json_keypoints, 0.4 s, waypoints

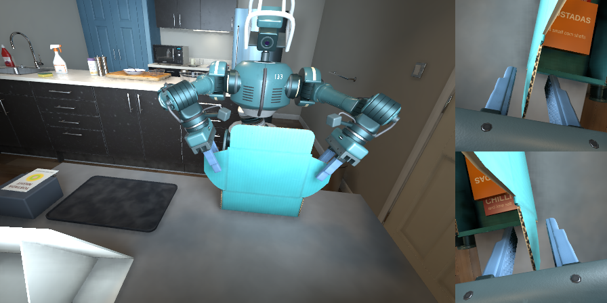R 594 -141 171, -2 45 -89, 100 1 -2, 36. L 593 142 174, 1 -47 -88, -100 0 -2, 36. Base. Camera 1108 -86 477, -89 -5 -46, -8 99 5
{"right": {"points": [597.1, -195.0, 278.7, 566.2, -141.8, 171.8, 622.7, -141.1, 170.8]}, "left": {"points": [591.4, 199.3, 279.6, 565.1, 142.5, 173.4, 621.2, 142.3, 174.4]}, "base": [0.0, 0.0, 0.000]}

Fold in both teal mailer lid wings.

{"right": {"points": [597.1, -195.0, 278.7, 569.6, -141.8, 171.8, 619.2, -141.2, 170.8]}, "left": {"points": [591.4, 199.3, 279.7, 568.2, 142.4, 173.6, 618.0, 142.3, 174.5]}}
